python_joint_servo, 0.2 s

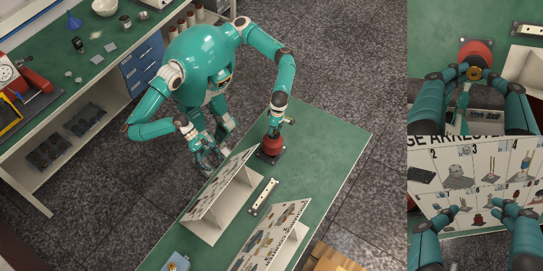R joints 20 71 21 133 -122 77 -56, 494 -366 195, 76 7 -65, 10 -100 1, 59, tips 0 -39 145, 12 38 147, -12 37 146. L joints 117 22 -67 56 92 -100 164, 563 -48 187, -1 1 -100, 25 -97 -1, 22, tips 0 20 146, 12 -19 147, -12 -21 147. Torso joints 425. Base. Camera 1122 -833 1531, -47 33 -82, 66 75 -8
right.servo_j([0.341, 1.240, 0.370, 2.322, -2.128, 1.337, -0.974])
right.gripper.move(0.059)
right.move_thumb(0.000, -0.039, 0.145)
right.move_index(0.012, 0.038, 0.147)
right.move_middle(-0.012, 0.037, 0.146)
left.servo_j([2.036, 0.382, -1.176, 0.969, 1.597, -1.743, 2.861])
left.gripper.move(0.022)
left.move_thumb(0.000, 0.020, 0.146)
left.move_index(0.012, -0.019, 0.147)
left.move_middle(-0.012, -0.021, 0.147)
torso.move(0.425)
base.move(0.000, 0.000, 0.000)

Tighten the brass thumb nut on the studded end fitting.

right.gripper.move(0.060)
right.move_middle(-0.012, 0.038, 0.146)
left.servo_j([2.036, 0.383, -1.176, 0.971, 1.597, -1.743, 2.862])
left.gripper.move(0.007)
left.move_thumb(0.000, 0.010, 0.142)
left.move_index(0.012, -0.012, 0.145)
left.move_middle(-0.012, -0.014, 0.145)
